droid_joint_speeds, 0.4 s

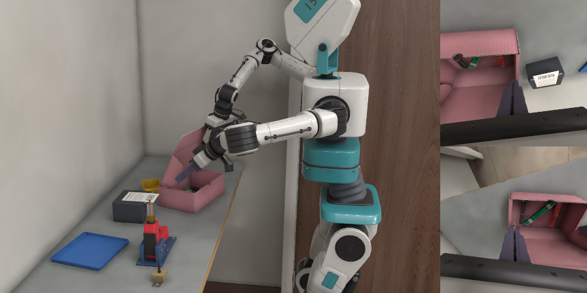R joints 119 14 -124 101 96 -62 101, 504 -73 159, 30 -8 -95, 35 94 4, 2. L joints 87 43 -106 117 31 -59 85, 566 122 123, 72 -17 -68, 20 98 -4, 2. Torso joints 373. Base. Camera 75 1701 757, 20 -93 -30, -98 -21 0

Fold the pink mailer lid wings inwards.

[0.07, -0.20, -0.15, 0.34, -0.53, 0.04, 0.54, 0.85, -0.27, 0.19, -0.12, 0.10, -0.90, 0.20, 0.25, 1.00, 0.002, 0.000, 0.000, 0.000]
